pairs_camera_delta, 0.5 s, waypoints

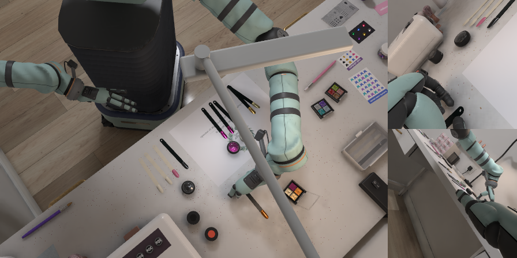R -240 -67 1001, 33 41 85, 90 12 -41, 22, tips 47 87 63, 22 118 85, 4 126 89. L 128 160 898, 0 34 94, 77 -60 21, 10, tips 14 -23 91, 15 -55 92, 5 -36 59. Camera 1648, 0 -34 -94

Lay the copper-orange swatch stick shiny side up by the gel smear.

R: position x=+0 y=+0 z=+0 rotation rx=-0.1 ry=+0.1 rz=+0.0 grip=+1 thumb thumb_x=+0 thumb_y=+0 thumb_z=+1 index index_x=+0 index_y=+2 index_z=-3 middle middle_x=+0 middle_y=+3 middle_z=-4 | L: position x=+2 y=-8 z=-19 grip=+17 thumb thumb_x=-2 thumb_y=+11 thumb_z=+0 index index_x=-2 index_y=-13 index_z=+0 middle middle_x=+0 middle_y=+0 middle_z=+3
